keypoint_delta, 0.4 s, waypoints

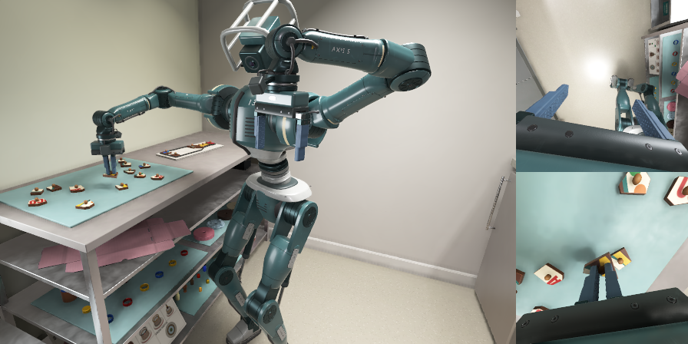R -582 395 1125, 0 100 -1, 98 0 18, 11. L 48 156 614, 0 100 0, -65 0 76, 110. Base. Camera 1335, 1 32 95, 100 -3 0

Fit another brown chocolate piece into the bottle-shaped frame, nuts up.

R547493637504500503496500497 L500500500 B500500500
